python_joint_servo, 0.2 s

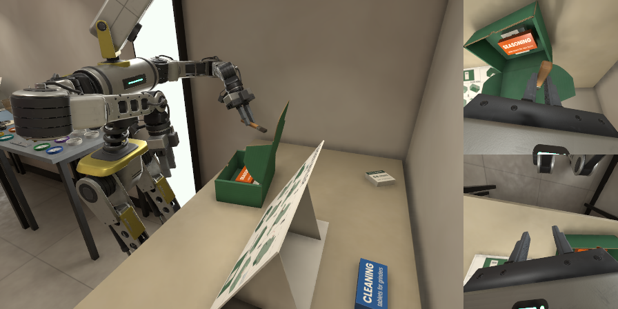R joints 99 49 -106 140 82 -78 75, 294 -147 163, 8 2 -100, -27 96 0, 45. L joints 78 64 -78 126 67 -69 32, 453 193 213, 48 -22 -85, 52 85 7, 15. Torso joints 422. Base. Camera 725 -754 548, -31 84 -43, 94 33 -4
right.servo_j([1.728, 0.861, -1.846, 2.439, 1.435, -1.368, 1.310])
right.gripper.move(0.045)
left.servo_j([1.365, 1.114, -1.358, 2.191, 1.172, -1.200, 0.553])
left.gripper.move(0.015)
torso.move(0.422)
base.move(0.000, 0.000, 0.000)

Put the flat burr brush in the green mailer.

left.servo_j([1.316, 1.098, -1.368, 2.117, 1.272, -1.069, 0.275])
left.gripper.move(0.013)
